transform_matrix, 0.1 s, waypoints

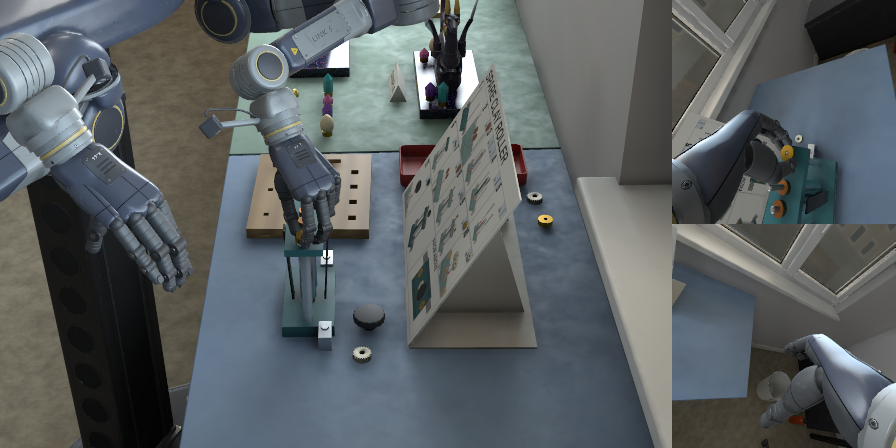R 361 -469 387, 0 0 -100, 100 0 0, 96, tips 15 -12 123, 21 106 124, 4 106 125, -13 107 122, -28 104 102. L 361 -96 182, 0 1 -100, -89 46 0, 19, tips 17 -30 124, 24 -64 125, 7 -65 125, -10 -40 63, -21 -39 57. Base. Camera 1014 -1256 1100, -38 73 -56, 90 44 -3
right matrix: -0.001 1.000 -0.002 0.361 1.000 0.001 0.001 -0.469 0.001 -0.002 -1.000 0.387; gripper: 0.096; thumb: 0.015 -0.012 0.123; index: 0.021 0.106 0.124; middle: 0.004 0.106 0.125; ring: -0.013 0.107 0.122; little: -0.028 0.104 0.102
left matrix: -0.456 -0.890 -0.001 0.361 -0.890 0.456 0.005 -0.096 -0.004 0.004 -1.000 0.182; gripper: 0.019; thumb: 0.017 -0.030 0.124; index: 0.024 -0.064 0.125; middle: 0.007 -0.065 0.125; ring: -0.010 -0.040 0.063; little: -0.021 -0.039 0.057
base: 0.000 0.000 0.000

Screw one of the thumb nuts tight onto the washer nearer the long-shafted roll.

right matrix: 0.000 1.000 -0.001 0.362 1.000 0.000 0.001 -0.471 0.001 -0.001 -1.000 0.386
left matrix: -0.655 -0.756 -0.001 0.360 -0.756 0.655 0.004 -0.095 -0.003 0.003 -1.000 0.182; gripper: 0.004; thumb: 0.017 -0.042 0.120; index: 0.023 -0.058 0.123; middle: 0.006 -0.059 0.123; ring: -0.010 -0.040 0.061; little: -0.020 -0.039 0.056
